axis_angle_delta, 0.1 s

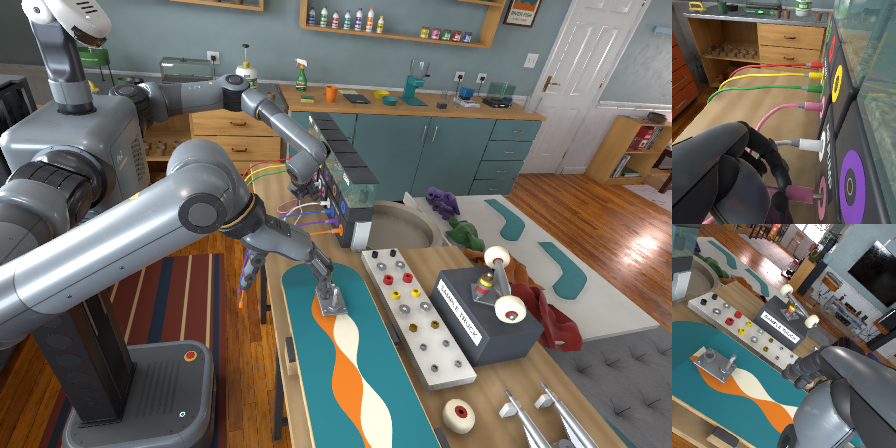R 444 -421 1175, 0 0 -100, 100 0 0, 96, tips 17 -13 122, 29 106 123, 6 107 125, -18 107 121. L 604 191 964, 56 14 -82, 50 -84 20, 0, tips 15 -36 107, 24 -52 109, 6 -45 63, -13 -42 57. Base. Camera 393 -826 1570, 24 79 -56, 97 -21 12

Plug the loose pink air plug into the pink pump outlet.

right position: 0.1 0.0 0.0; rotation: 0.26 0.64 -0.72 0.1; thumb: 0.0 0.0 0.0
left position: 0.2 -0.1 0.8; rotation: 0.05 -0.94 -0.33 0.2; gripper: 0.0; thumb: 0.4 -1.0 -0.5; index: -0.1 1.1 -0.7; middle: 0.0 0.0 0.0; ring: 0.0 0.0 0.0
base: 0.0 0.0 0.0
